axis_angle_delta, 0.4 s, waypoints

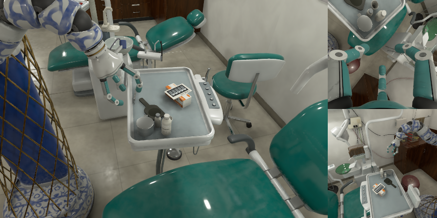R 423 573 258, 10 42 -90, 96 19 20, 61, tips 0 -40 146, 33 19 146, -33 19 146. Camera 1016 514 717, -71 22 -67, 28 96 2

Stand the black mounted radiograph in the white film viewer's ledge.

position: -10.6 7.8 -10.0; rotation: 0.66 -0.10 0.74 23.7; gripper: 6.2; thumb: 0.0 0.0 0.0; index: 0.1 0.0 0.0; middle: -0.1 0.0 0.0
